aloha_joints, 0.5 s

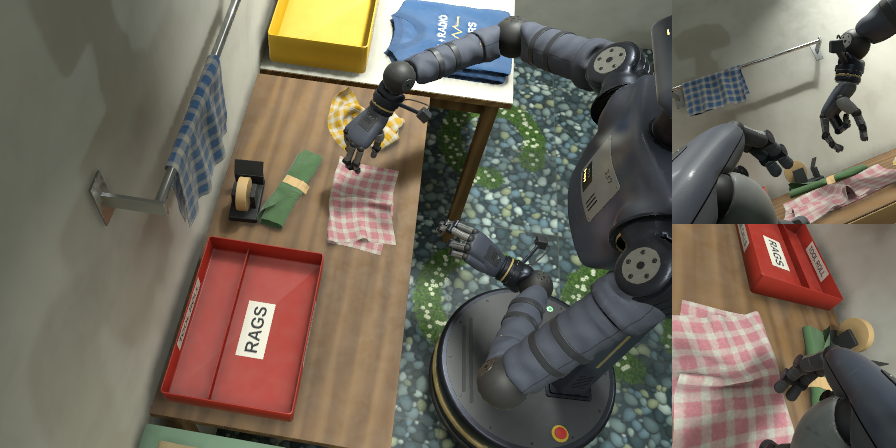R joints 46 52 -55 97 74 -56 -14, 549 -221 872, -1 0 -100, 67 74 -1, 46, tips 14 17 124, 24 77 126, 7 77 126, -10 40 66, -21 40 59. L joints 38 21 -121 108 -75 -93 119, 342 -46 849, 76 -45 -46, -50 4 -87, 47, tips 15 -16 124, 23 -78 125, 6 -78 125, -10 -40 66, -21 -39 60. Torso joints 709. Base. Camera 554 766 2099, 3 -54 -84, -99 -11 3
[0.663, 0.374, -2.103, 1.893, -1.302, -1.624, 2.073, 0.49, 0.015, -0.016, 0.124, 0.023, -0.078, 0.125, 0.006, -0.078, 0.125, -0.010, -0.040, 0.066, -0.021, -0.039, 0.060, 0.805, 0.915, -0.952, 1.698, 1.286, -0.977, -0.248, 0.48, 0.014, 0.017, 0.124, 0.024, 0.077, 0.126, 0.007, 0.077, 0.126, -0.010, 0.040, 0.066, -0.021, 0.040, 0.059, 0.709, 0.000, 0.000, 0.000]

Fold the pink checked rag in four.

[0.663, 0.374, -2.104, 1.893, -1.303, -1.624, 2.073, 0.49, 0.015, -0.016, 0.124, 0.023, -0.078, 0.125, 0.006, -0.078, 0.125, -0.010, -0.040, 0.067, -0.021, -0.039, 0.060, 0.726, 0.820, -0.995, 1.580, 1.207, -0.862, -0.291, 0.48, 0.015, 0.016, 0.124, 0.024, 0.077, 0.126, 0.007, 0.077, 0.126, -0.010, 0.040, 0.066, -0.021, 0.040, 0.059, 0.709, 0.000, 0.000, 0.000]
